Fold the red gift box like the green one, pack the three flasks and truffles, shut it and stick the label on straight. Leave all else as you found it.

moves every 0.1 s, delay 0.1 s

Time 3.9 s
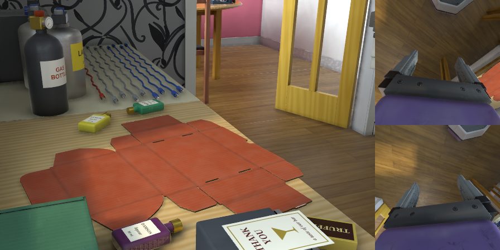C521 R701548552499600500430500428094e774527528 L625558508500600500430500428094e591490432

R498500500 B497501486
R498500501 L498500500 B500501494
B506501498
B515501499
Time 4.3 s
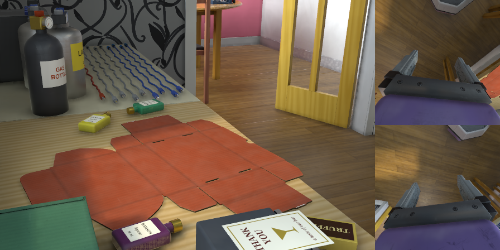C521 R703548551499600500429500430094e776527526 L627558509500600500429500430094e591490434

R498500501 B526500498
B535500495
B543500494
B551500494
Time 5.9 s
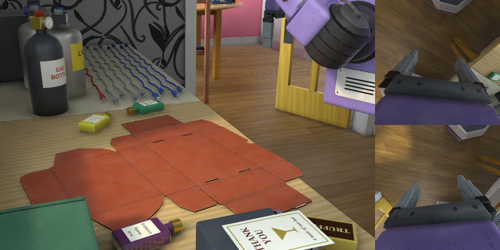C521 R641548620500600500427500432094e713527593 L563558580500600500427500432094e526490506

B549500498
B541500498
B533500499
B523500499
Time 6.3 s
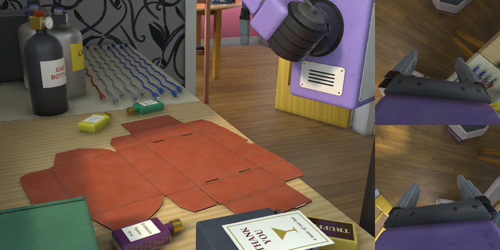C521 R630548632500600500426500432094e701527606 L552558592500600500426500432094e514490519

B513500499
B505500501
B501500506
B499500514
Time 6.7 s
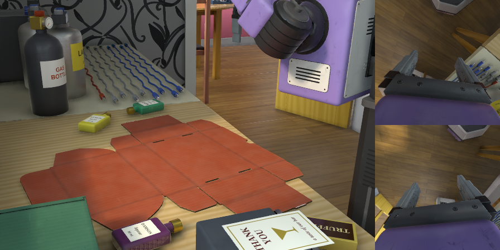C521 R627548636500600500426500433094e699527608 L549558596500600500426500433094e511490522

B499500524
R498500500 B499500532
L499500499 B499500539
B499500545
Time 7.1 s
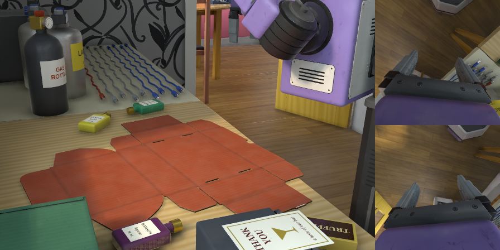C521 R619548636500600500431500428094e691527615 L544558591500600500431500428094e511490514

B499500553
B499500559
B499500566
R499500499 L499500499 B498499571
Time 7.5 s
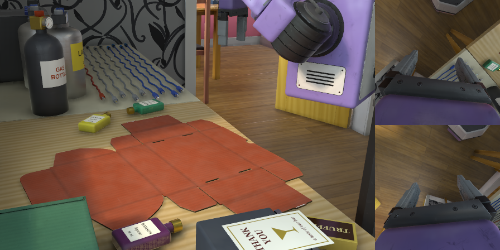C521 R599548636500600500443500418094e673527626 L532558580500600500443500418094e511490497

B498499576
B498499579
B499499583
R499500500 B498499586
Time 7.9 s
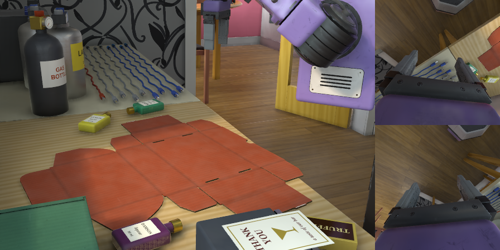C521 R573548630500600500461500408094e646527637 L519558561500600500461500408094e517490475

B498499589
L500499499 B498499590
B498499591
B498499590
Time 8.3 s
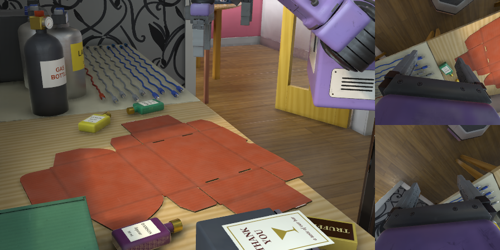C521 R544548617500600500485500401094e613527642 L509558537500600500485500401094e528490453

B498499589
B499499587
B499499585
B499499582
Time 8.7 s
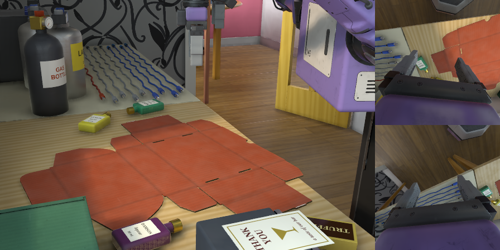C521 R520548597500600500510500401094e580527638 L506558511500600500510500401094e545490434

B498499578
B498499573
B499499567
B499499562
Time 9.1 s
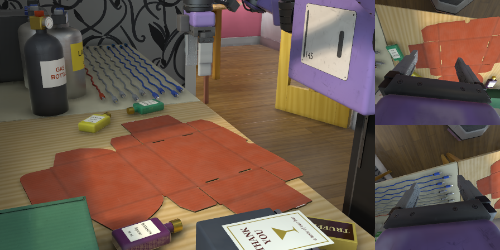C521 R503548575500600500531500405094e555527629 L508558488500600500531500405094e562490422

B499499556
L500500501 B499499549
R501499501 B500499541
B500499533
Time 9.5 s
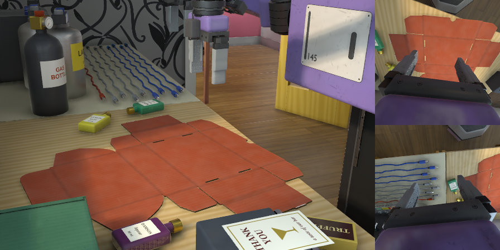C521 R495548558500600500545500411094e538527619 L513558472500600500545501411094e575490416

B500499526
R501500501 B500499518
L500500501 B500499509
R501500501
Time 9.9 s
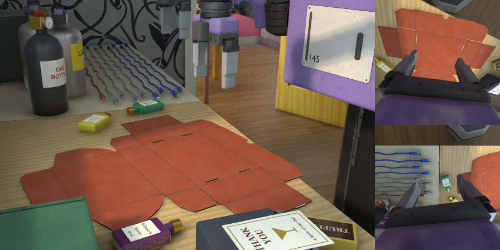C521 R492548550500600500552500414094e533527615 L516558466500600500552500414094e580490414

hold
hold
hold
hold
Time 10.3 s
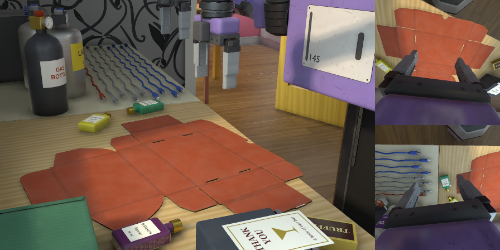C521 R492548550500600500551500414094e533527615 L515558466500600500551500414094e580490414

B500500500
L498500500500500502500
L492501499500500505500
L483502498500499510500
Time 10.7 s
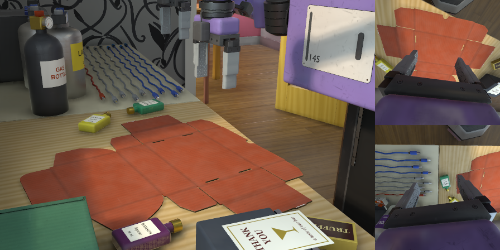C521 R492548550500600500551500414094e533527615 L515558466498600500551501414094e580490414

L472502497500499516500
L462500498501499522500e500507491
L453496500503499528500e500510488
L446490504506500534500e501512485
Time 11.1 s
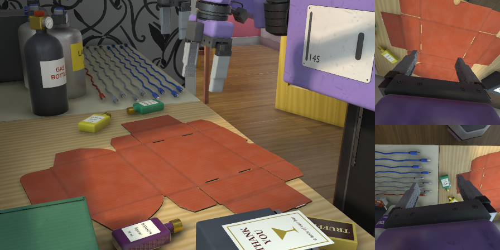C521 R492548550500600500551500414094e533527615 L505558465479598501551512415094e580492412

L442482510509501538500e501513483
L441472518513504542500e502514482
L446462528518508543500e503516480
L455452537522513544500e504518479
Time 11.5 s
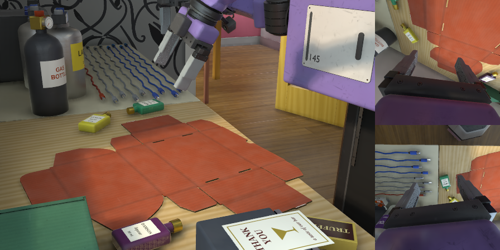C521 R492548550500600500551500414094e533527615 L487552469442581511539540417094e580496407

L469445546526518542500e505519478
L487439553528524540500e505520478
L507438558529529535500e506521478
L528442560527535531500e507520479
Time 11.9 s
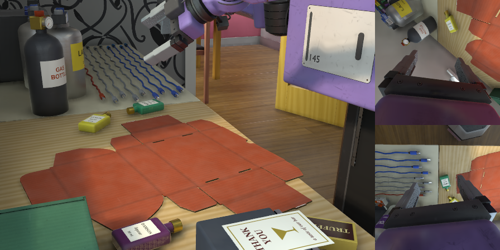C521 R492548550500600500551500414094e533527615 L479535484421543543499570428094e582501401

L547449558524540525500e507522479
L563460553519543520500e507523480
L575473545514544515500e507523481
L581486536509543511500e508521483
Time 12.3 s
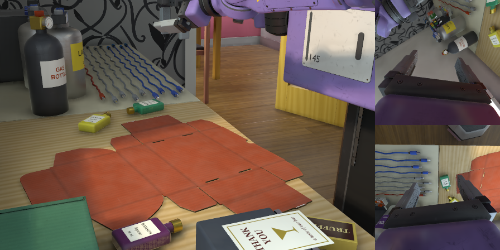C521 R492548550500600500551500414094e533527615 L495521501440511579456578455094e584507395

L582499526503541507500e508519485
L578508517498538505500e507517487
L570515510495534503500e506515489
L560519503493528502500e505512492
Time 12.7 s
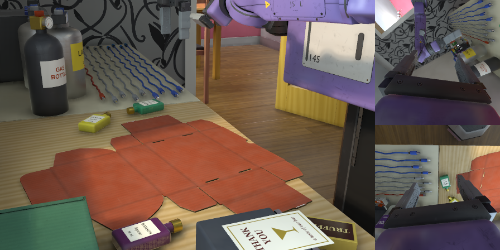C521 R492548550500600500551500414094e533527615 L518521507475507597437574478094e586513391

L549519500492523501500e504509494
L537517497493517501500e504507495
L525512498494512500500e502504497
L515508498e501503498
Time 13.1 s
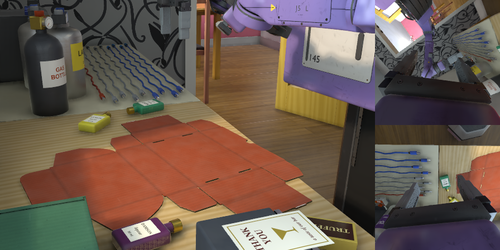C521 R492548550500600500551500414094e533527615 L531527507495514599432572486094e588515389

hold
hold
L501500500
hold
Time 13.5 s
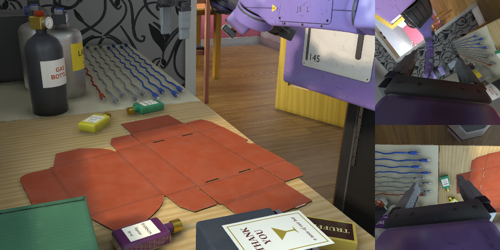C521 R492548550500600500551500414094e533527615 L533528507498516599432572487094e588516388

hold
L500500500
L505504500498503500500
L513512501494507501500e498502501
L525524500489514501500e495504503
L536538497481520502500e493508503
L542554490473524502500e491510504
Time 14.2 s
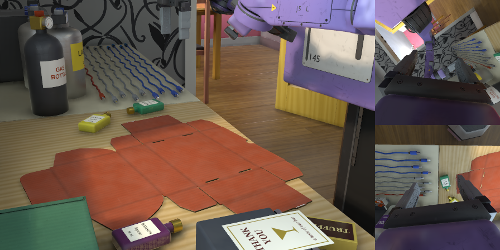C521 R492548550500600500551500414094e533527615 L537532507506523597431571488094e587516389

L542568478463525504500e489511506
L534580464455523505500e488512507
L520585449448519509500e488513507
L501582437443513513500e487513508
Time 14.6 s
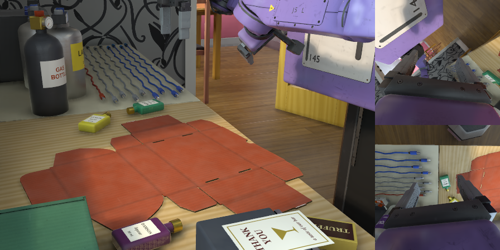C521 R492548550500600500551500414094e533527615 L551555499529561574423561479094e584520391

L483572429442506517500e487513509
L467556427445500521500e487512510
L459540432451495523500e488510510
L457524441459493523500e491508507
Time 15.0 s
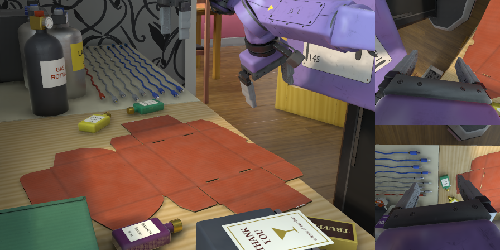C521 R492548550500600500551500414094e533527615 L544575478516595526414527457094e580525393

L463512454469493521500e493506506
L473504469479495515500e496503503
L485501483e497501503
Le498501502
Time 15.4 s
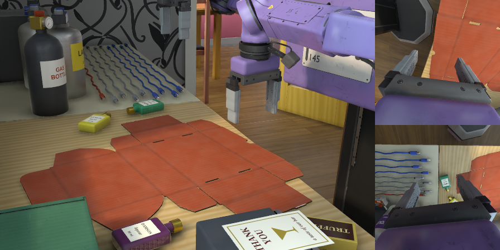C521 R492548550500600500551500414094e533527615 L535578466498600499415498448094e578526394

L498500497498499502500
hold
hold
L500500500
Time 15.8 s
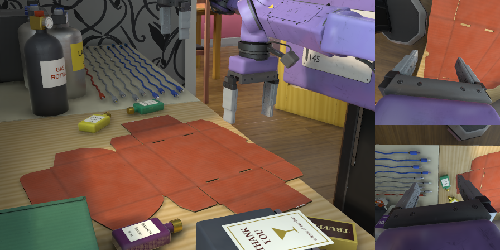C521 R492548550500600500551500414094e533527615 L534578465496600498415495447094e578526394

hold
R500501497499499499500
R498503491498495498500
R496506481495490496500
R494510468492484494500
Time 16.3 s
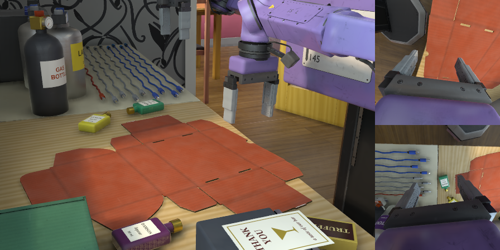C521 R491549547502600497556496417094e531528614 L534578466496600498415495447094e578526394

R492513454488478492500
R492517441485472492500
R491519428482468492500
R492522417479464493500e456509462 Le500500501
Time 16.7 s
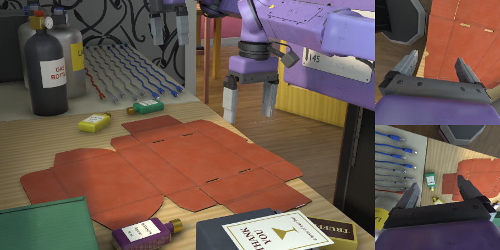C521 R489553533512598486573482434094e521530608 L534578466496600498415495447094e578526394

R493524407478461495500e455509455
R496526401476459499500e454507449
R498528397476458503500e457505444
R501530396476459506500e461503441
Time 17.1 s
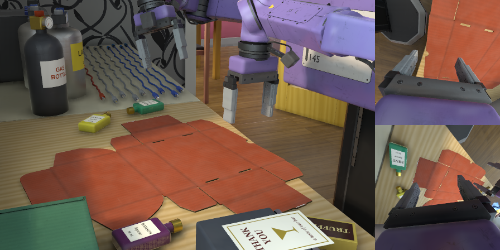C521 R487561504526593472591467476094e507533593 L534578466496600498415495447094e578526394

R504532398477460509500e466501439
R506532404478462512500e472499440
R507531412480465515500e478499443
R507529422482469516500e483498448
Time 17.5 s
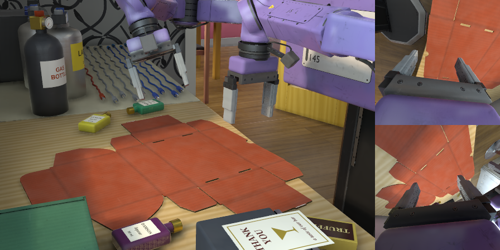C521 R489572471530588463594479526094e497533574 L534578465496600498415495447094e578526394

R507526434484473516500e488498455
R507521447487478514500e492498463
R505516461490483512500e497497472
R504510475
